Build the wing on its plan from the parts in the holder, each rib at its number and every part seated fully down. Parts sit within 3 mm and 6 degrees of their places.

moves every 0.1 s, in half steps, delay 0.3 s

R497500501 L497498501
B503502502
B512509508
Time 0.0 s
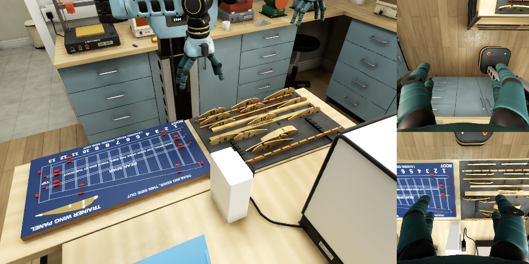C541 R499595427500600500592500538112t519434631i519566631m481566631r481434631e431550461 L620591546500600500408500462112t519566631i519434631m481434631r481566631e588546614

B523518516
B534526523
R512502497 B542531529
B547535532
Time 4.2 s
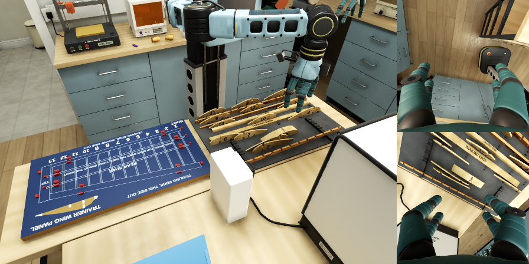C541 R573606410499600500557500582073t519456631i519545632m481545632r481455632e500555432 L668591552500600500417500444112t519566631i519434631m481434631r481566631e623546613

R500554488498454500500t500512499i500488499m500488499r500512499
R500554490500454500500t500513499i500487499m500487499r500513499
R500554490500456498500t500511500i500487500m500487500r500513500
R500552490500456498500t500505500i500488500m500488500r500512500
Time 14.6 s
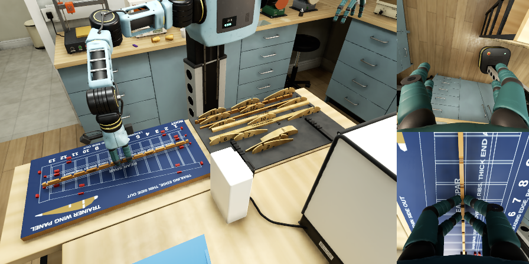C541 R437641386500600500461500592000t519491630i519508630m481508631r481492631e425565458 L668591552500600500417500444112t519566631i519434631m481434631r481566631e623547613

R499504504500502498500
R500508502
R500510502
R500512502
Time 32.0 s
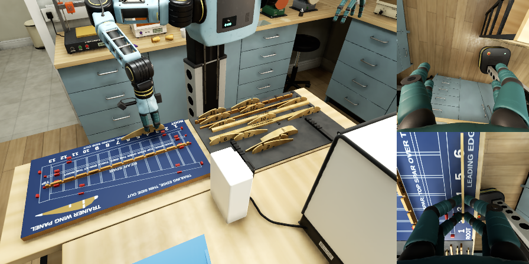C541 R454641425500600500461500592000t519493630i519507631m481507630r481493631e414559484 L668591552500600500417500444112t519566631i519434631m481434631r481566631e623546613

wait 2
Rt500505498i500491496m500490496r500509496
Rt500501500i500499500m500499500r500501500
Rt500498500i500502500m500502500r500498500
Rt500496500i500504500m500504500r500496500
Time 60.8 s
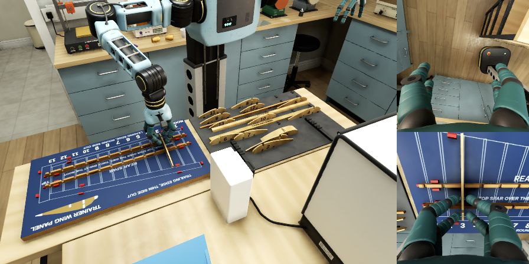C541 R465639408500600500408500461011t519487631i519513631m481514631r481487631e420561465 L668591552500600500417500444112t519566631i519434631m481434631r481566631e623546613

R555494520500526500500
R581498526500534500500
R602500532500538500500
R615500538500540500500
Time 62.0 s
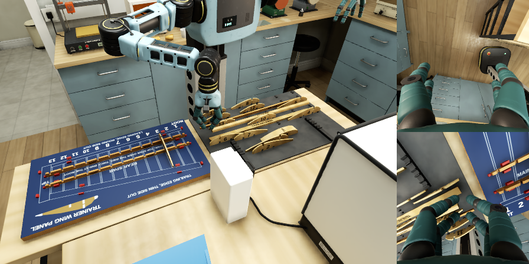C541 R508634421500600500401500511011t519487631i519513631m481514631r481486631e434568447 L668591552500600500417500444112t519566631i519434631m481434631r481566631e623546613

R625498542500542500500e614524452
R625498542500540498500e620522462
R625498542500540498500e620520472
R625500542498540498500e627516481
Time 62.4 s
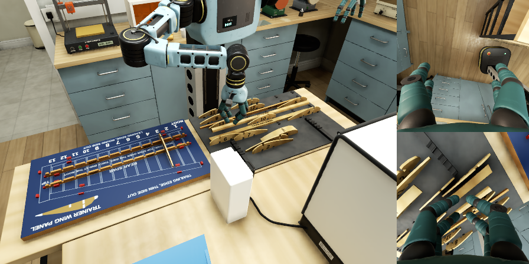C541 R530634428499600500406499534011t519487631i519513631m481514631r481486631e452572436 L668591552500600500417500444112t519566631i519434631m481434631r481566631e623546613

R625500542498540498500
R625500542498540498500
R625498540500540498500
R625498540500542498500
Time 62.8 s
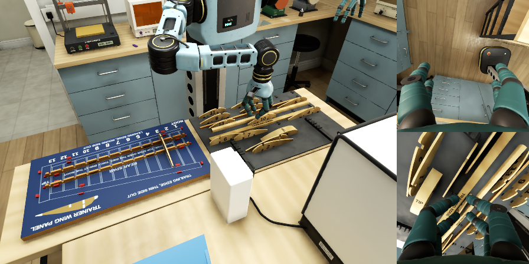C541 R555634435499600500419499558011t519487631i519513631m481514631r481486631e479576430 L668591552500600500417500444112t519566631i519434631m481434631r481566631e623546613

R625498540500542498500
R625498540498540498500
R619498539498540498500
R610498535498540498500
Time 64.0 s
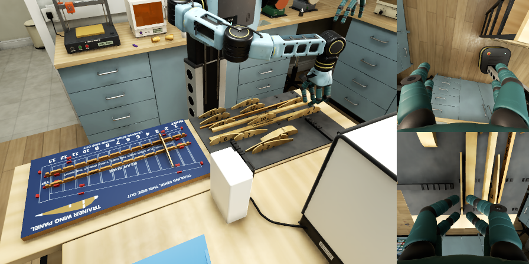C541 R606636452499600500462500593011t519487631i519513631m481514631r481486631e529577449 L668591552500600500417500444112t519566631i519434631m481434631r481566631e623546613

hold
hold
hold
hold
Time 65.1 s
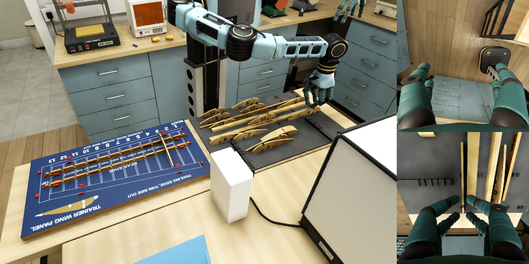C541 R609638452500600500462500593011t519487631i519513631m481514631r481486631e532578453 L668591552500600500417500444112t519566631i519434631m481434631r481566631e623546613

R496526499
R496532499
R496530501
R496524501
hold
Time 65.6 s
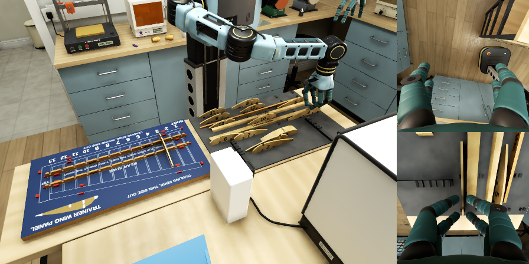C541 R608640452499600500462500593011t519487631i519513631m481514631r481486631e532579453 L668591552500600500417500444112t519566631i519434631m481434631r481566631e623546613

hold
hold
hold
Rt500505500i500495500m500494500r500505500
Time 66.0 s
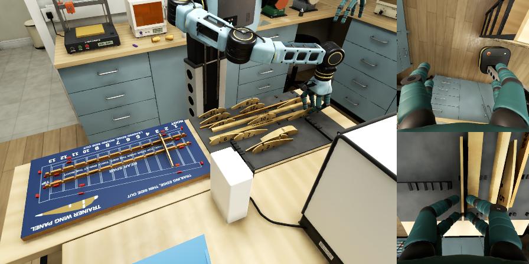C541 R608645452499600500462500593011t519487631i519513631m481514631r481486631e532581454 L668591552500600500417500444112t519566631i519434631m481434631r481566631e623546613

hold
Rt500505500i500495500
Rt500505500i500495500m500494500r500505500
Rt500501500i500495500m500499500r500505500
Rt500503499i500496498m500495498r500503499
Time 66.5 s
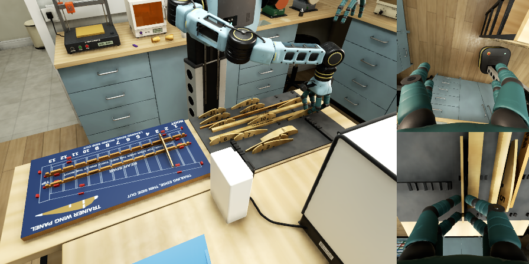C541 R608645452499600500462500593003t519490631i519510631m481510631r481490631e532581454 L668591552500600500417500444112t519566631i519434631m481434631r481566631e623546613

Rt500507496i500489494m500488494r500510495
Rt500512494i500482490m500481490r500517491
R498494502t500513493i500481489m500480489r500519489
R498484502t500512494r500518490
R498466502i500482490
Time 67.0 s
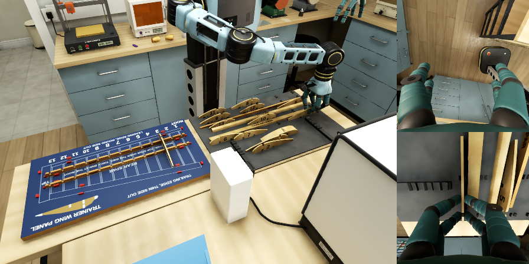C541 R608645452499600500462500593000t519492631i519508631m481508632r481492631e532581454 L668591552500600500417500444112t519566631i519434631m481434631r481566631e623546613

R496448499
R496438501
R496436501
R486450498500494500500
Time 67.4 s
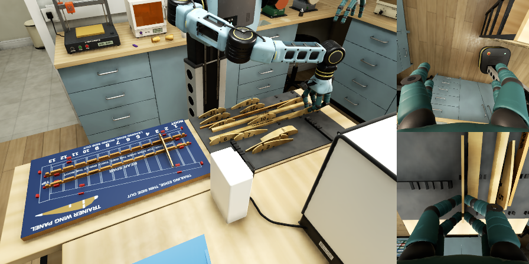C541 R608643452500600500462500593000t519493630i519507631m481507631r481493631e532580453 L668591552500600500417500444112t519566631i519434631m481434631r481566631e623546613

R469470491500486500500
R444488484500478500500
R417496476500470500500
R398500468502466500500
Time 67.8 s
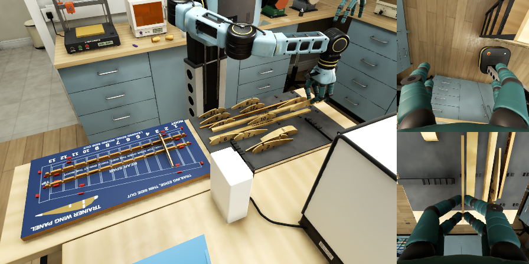C541 R608632452500600500461500592000t519493630i519507631m481507631r481493631e530575450 L668591552500600500417500444112t519566631i519434631m481434631r481566631e623546613

R382500464502464500500
R375500462502462500500
R371500462500462502500
R371500462500462502500
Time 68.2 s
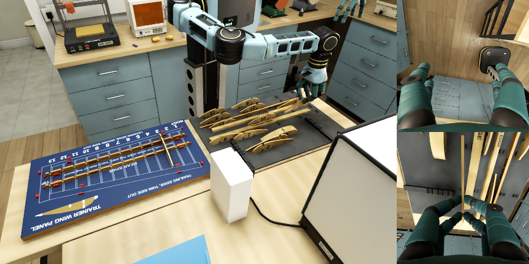C541 R597631448500600499448501585000t519493630i519507631m481507631r481493631e520576441 L668591552499600500417500444112t519566631i519434631m481434631r481566631e623546613

R371500462502462502500
R371500462502462502500
R371500462502462502500
R371500462502462502500
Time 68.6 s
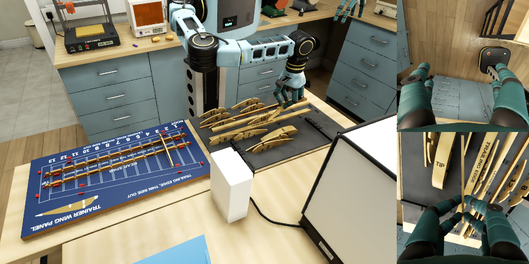C541 R573631441501600499428501570000t519493630i519507631m481507631r481493631e493576431 L668591552499600500417500444112t519566631i519434631m481434631r481566631e623546613

R371500462500462502500
R373500462500462502500
R373500460500462502500
R371500460502462502500
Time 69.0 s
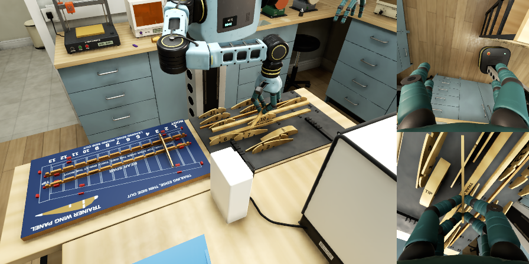C541 R554631435501600500416501554000t519493630i519507631m481507631r481493631e477575429 L668591552499600500417500444112t519566631i519434631m481434631r481566631e623546613

R371500460502462502500
R371500462500462502500
R373500462500464500500
R373500462500464500500
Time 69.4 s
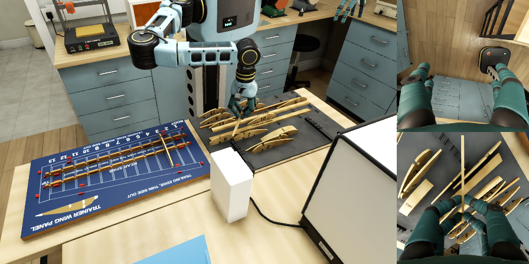C541 R533631428501600500406501534000t519493630i519507631m481507631r481493631e456572434 L668591552499600500417500444112t519566631i519434631m481434631r481566631e623546613

R373500462500464500500
R373498462500462502500
R375498462500462502500
R375500462500462502500
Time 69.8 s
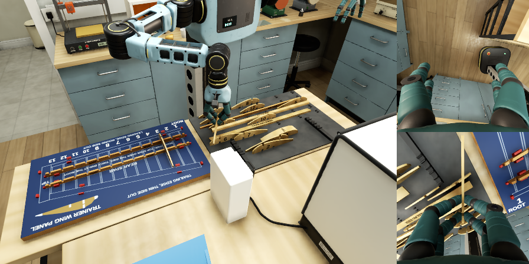C541 R511631421501600500401501513000t519493630i519507631m481507631r481493631e438568444 L668591552500600500417500444112t519566631i519434631m481434631r481566631e623546613

R375500462500462502500
R378500463500462502500
R386498466500462502500
R398498470500466500500e479490537
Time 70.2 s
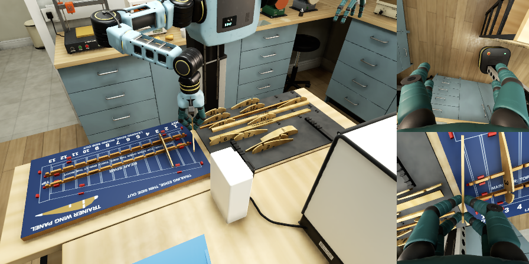C541 R487631414500600500401501488000t519493630i519507631m481507631r481493631e424562459 L668591552500600500417500444112t519566631i519434631m481434631r481566631e623546613

R413498475500472500500e485494530
R428504480498480500500e488498524
R444512484e494500513
R459520489
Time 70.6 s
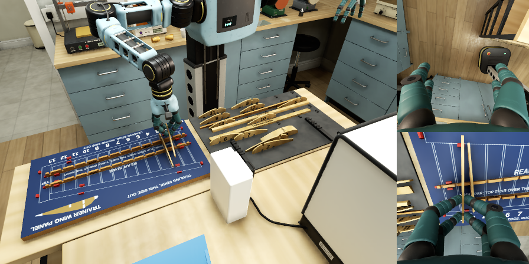C541 R469631408500600501405500469000t519493630i519507631m481507631r481493631e421560465 L668591552500600500417500444112t519566631i519434631m481434631r481566631e623546613

R473524493
R485522495500500502500
R492518499
R498510502
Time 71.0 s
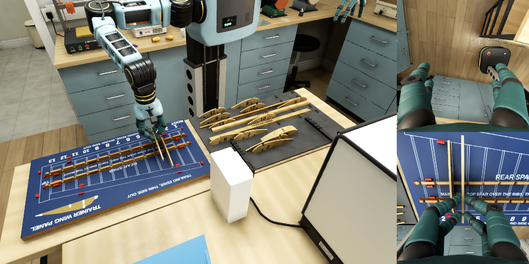C541 R459633405501600501408501461000t519493630i519507631m481507631r481493631e419560468 L668591552500600500417500444112t519566631i519434631m481434631r481566631e623546613

R500504502
hold
hold
hold
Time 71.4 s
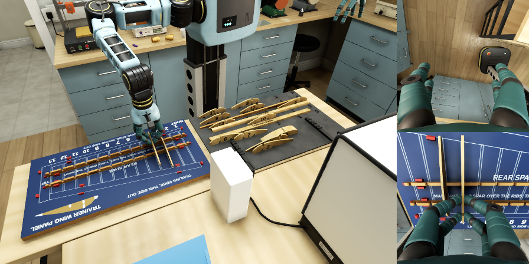C541 R457636404500600501408500461000t519493630i519507631m481507631r481493631e419560467 L668591552500600500417500444112t519566631i519434631m481434631r481566631e623546613

hold
hold
hold
R502500502
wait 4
R500502502t500511495r500518490
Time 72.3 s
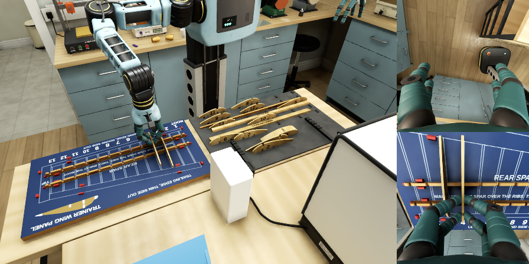C541 R457637405500600500408500461000t519493630i519507631m481507631r481493631e419560467 L668591552500600500417500444112t519566631i519434631m481434631r481566631e623546613

R500506502498500500500
R500510502
R498512502
R498512502
R498512500
R500512502
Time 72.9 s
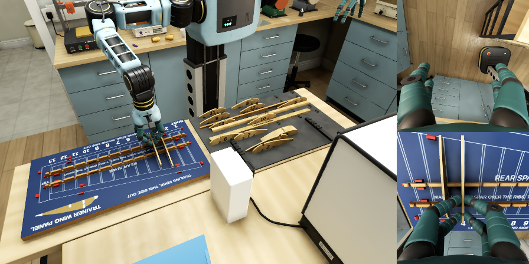C541 R457638405500600500408500461000t519493630i519507631m481507631r481493631e419560467 L668591552500600500417500444112t519566631i519434631m481434631r481566631e623546613

R500512502
R500512502
R500512502
hold
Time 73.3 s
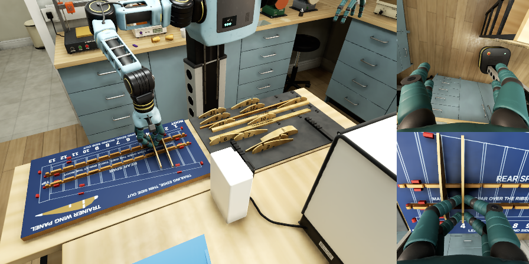C541 R457640405500600500408500461000t519493630i519507631m481507631r481493631e420560467 L668591552500600500417500444112t519566631i519434631m481434631r481566631e623546613

hold
hold
R498500500
hold
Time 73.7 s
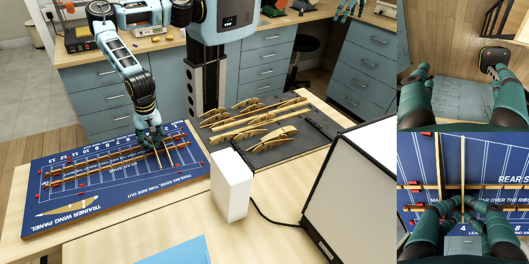C541 R457642405500600499408500461000t519493630i519507631m481507631r481493630e420560466 L668591552500600500417500444112t519566631i519434631m481434631r481566631e623546613

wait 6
Rt500510495i500483491m500482490
Rt500505498i500492496m500491496r500509496
Rt500499500i500501500m500501500r500499500
Rt500498500i500502500m500502500r500498500
Rt500496500i500504500m500504500r500496500
Rt500496500m500504500r500496500
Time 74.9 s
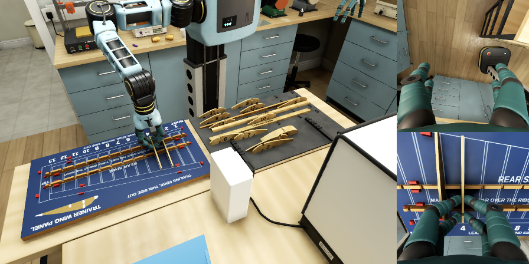C541 R457641405500600500408500461000t519492631i519508631m481508631r481492631e420560466 L668591552500600500417500444112t519566631i519434631m481434631r481566631e623546613

Ri500503500
Rm500503500
R500498502t500499500
Rt500499500i500501500r500499500
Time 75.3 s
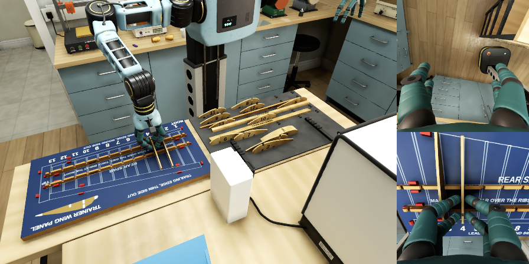C541 R457642404500600500408500461007t519488631i519512631m481512631r481488631e420560466 L668591552500600500417500444112t519566631i519434631m481434631r481566631e623546613

hold
R500496502i500501500
R500494502
R500484502
R500472502
R500466502
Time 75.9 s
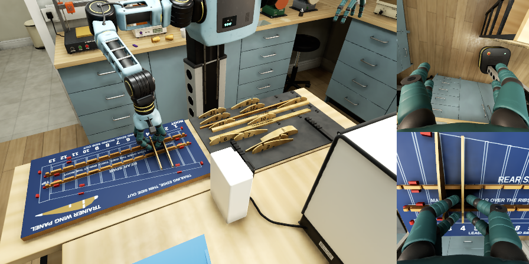C541 R457641404500600500408500461011t519487631i519513631m481514631r481487631e420560466 L668591552500600500417500444112t519566631i519434631m481434631r481566631e623546613

R500466502
R509474508500506498500
R526484515500514498500
R553494525500522500500
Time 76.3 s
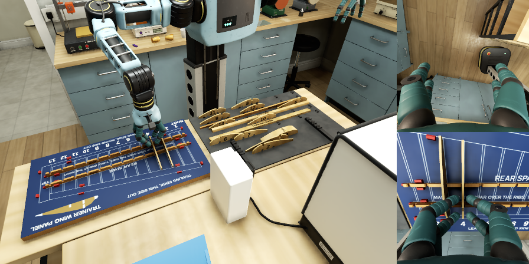C541 R457637405500600500408500461011t519487631i519514631m481514631r481486631e419560467 L668591552500600500417500444112t519566631i519434631m481434631r481566631e623546613

R575498535500530500500
R596500545500534500500
R607500551500536500500
R615498554500538498500
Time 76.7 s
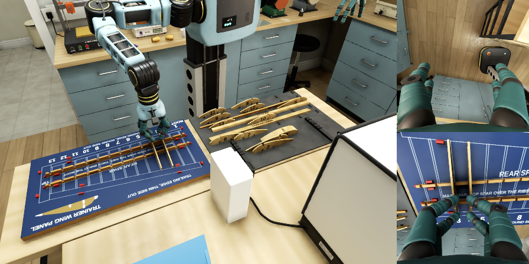C541 R463634407500600499405500469011t519487631i519514631m481514631r481486631e419559468 L667591552500600500417500444112t519566631i519434631m481434631r481566631e623546613

R616498556500538498500
R616500556500538498500
R616500556502538498500
R617500554502538498500
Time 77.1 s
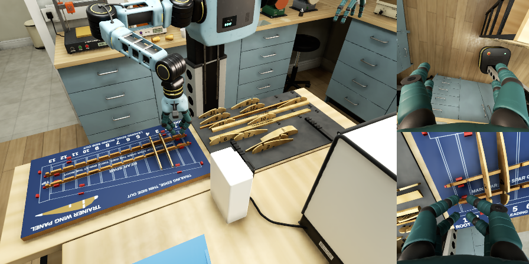C541 R481634415500600499400500490011t519487631i519514631m481514631r481486631e422561462 L668591552500600500417500444112t519566631i519434631m481434631r481566631e623546613

R616500556500538498500
R616498556500538498500e577530430
R616498556500538498500
R615498554500538500500
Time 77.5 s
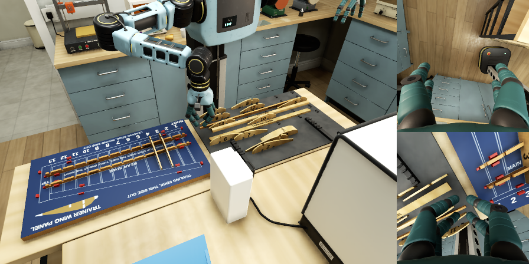C541 R502634425500600500401500513011t519486631i519514631m481514631r481486631e429566452 L668591552500600500417500444112t519566631i519434631m481434631r481566631e623546613

R616500556500538500500
R616500556500538498500
R616498556500536498500
R614498556500536498500
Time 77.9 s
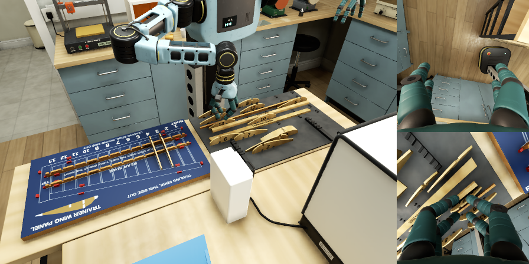C541 R522634434499600500406500534011t519486631i519514631m481514631r481486631e444571440 L668591552500600500417500444112t519566631i519434631m481434631r481566631e623546613

R616498556500538498500e628518475
R617500554500538498500e628514485
R617500554500538498500e628516498
R615498554498538498500
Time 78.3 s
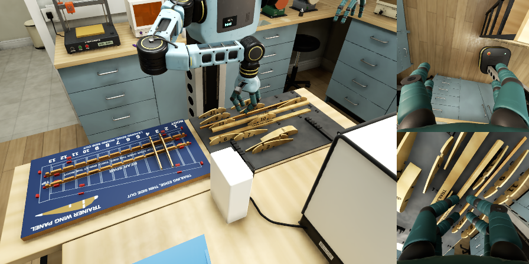C541 R545634445499600500417499556011t519486631i519514631m481514631r481486631e470578431 L668591552500600500417500444112t519566631i519434631m481434631r481566631e623546613

R614498556498538498500
R614498556498538498500
R614500556500536498500
R609500551500536498500
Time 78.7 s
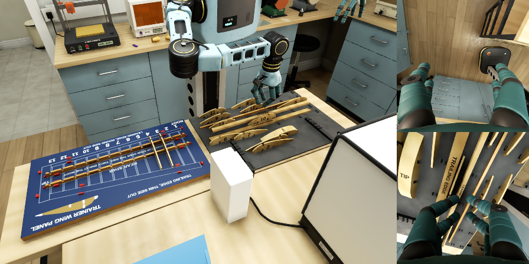C541 R563634453499600500430500571011t519486631i519514631m481514631r481486631e487580430 L668591552500600500417500444112t519566631i519434631m481434631r481566631e623546613

R601498548501536496500
R590498542499534496500
R577498535499528496500
R562506529498520498500
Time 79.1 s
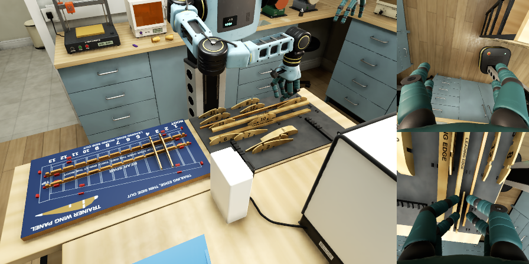C541 R585635463499600500449499586011t519486631i519514631m481514631r481486631e513582439 L668591552500600500417500444112t519566631i519434631m481434631r481566631e623546613

R547516522500510498500
R532520514
R521518508
R510510504
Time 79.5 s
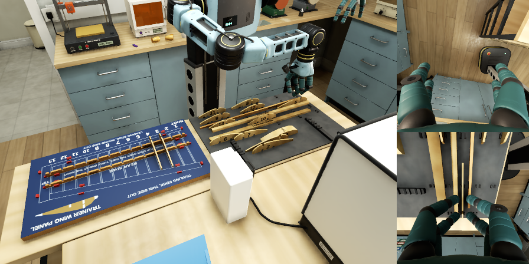C541 R597635469499600499461500592011t519486631i519514631m481514631r481486631e524581446 L668591552500600500417500444112t519566631i519434631m481434631r481566631e623546613

R504504503
hold
hold
hold
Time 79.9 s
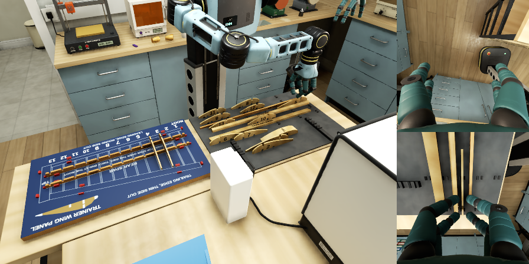C541 R600638470499600500462500592011t519486631i519514631m481514631r481486631e526582449 L668591552500600500417500444112t519566631i519434631m481434631r481566631e623546613

hold
hold
R494500499
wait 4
R498506500
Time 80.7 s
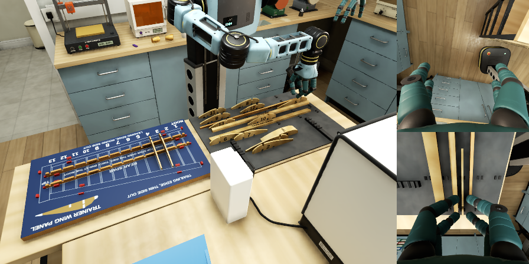C541 R600638470500600500461500592011t519486631i519514631m481514631r481486631e526582448 L668591552500600500417500444112t519566631i519434631m481434631r481566631e623546613

R498514500
R496522499
R496526501
R496524501
R498520502
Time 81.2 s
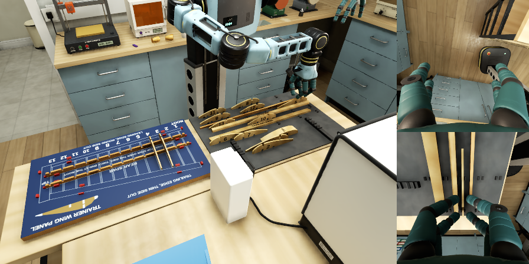C541 R600639470500600500462500592011t519486631i519514631m481514631r481486631e526583449 L668591552500600500417500444112t519566631i519434631m481434631r481566631e623546613

hold
R498504500
hold
hold
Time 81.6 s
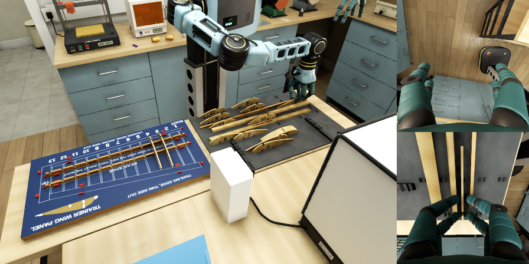C541 R600643470500600500462500592011t519486631i519514631m481514631r481486631e526584449 L668591552500600500417500444112t519566631i519434631m481434631r481566631e623546613

Rt500504500i500495500m500495500r500505500
hold
Rt500504500i500495500m500495500
Rt500504500i500495500m500495500r500505500
Rt500504500i500495500m500495500r500505500
